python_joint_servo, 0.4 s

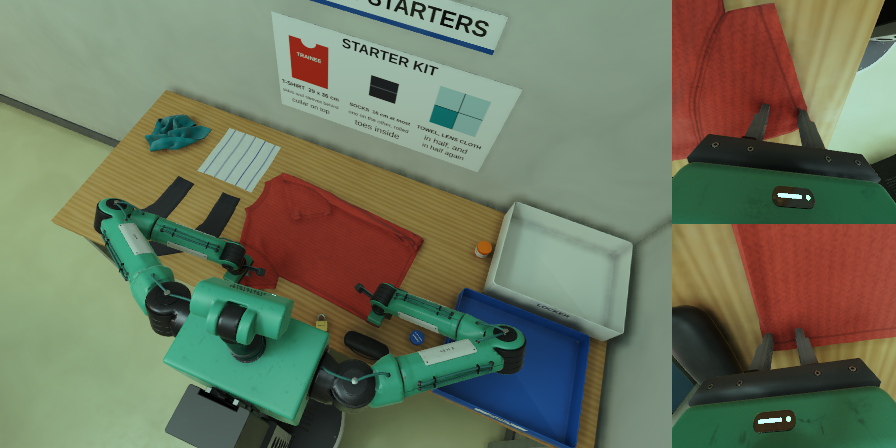R joints 87 57 -123 130 64 -64 -4, 382 -249 835, 1 1 -100, 100 -9 1, 33. L joints 71 62 -110 138 56 -73 -14, 325 247 834, 0 -1 -100, -99 11 0, 43. Torso joints 670. Base. Camera -90 -242 2303, 45 16 -88, 37 -93 3
right.servo_j([1.527, 0.987, -2.153, 2.276, 1.111, -1.120, -0.076])
right.gripper.move(0.033)
left.servo_j([1.247, 1.086, -1.919, 2.407, 0.981, -1.272, -0.245])
left.gripper.move(0.043)
torso.move(0.670)
base.move(0.000, 0.000, 0.000)

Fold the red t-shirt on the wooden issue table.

right.servo_j([1.525, 0.983, -2.152, 2.263, 1.117, -1.115, -0.085])
right.gripper.move(0.023)
left.servo_j([1.249, 1.083, -1.915, 2.396, 0.991, -1.269, -0.255])
left.gripper.move(0.032)
torso.move(0.669)
